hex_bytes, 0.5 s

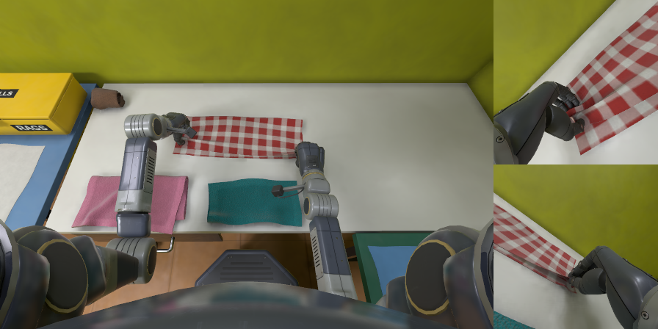R 170 633 378, 1 81 59, 2 -59 81, 0, tips 16 45 124, 21 52 126, 5 48 125, -12 47 121, -28 49 110. L -218 644 447, 0 100 2, -14 2 -99, 31, tips 15 -30 122, 21 -74 125, 4 -78 125, -12 -75 122, -28 -77 109. Base. Head 0 62. Camera 1440, 0 88 47, 100 0 0

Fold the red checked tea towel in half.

800800800800800800FFF8008008008008008008008008008008008008008008008058507FA800800800C5E7F485F82D7FF80A8068008217FF8018518007FE852800800800800800800
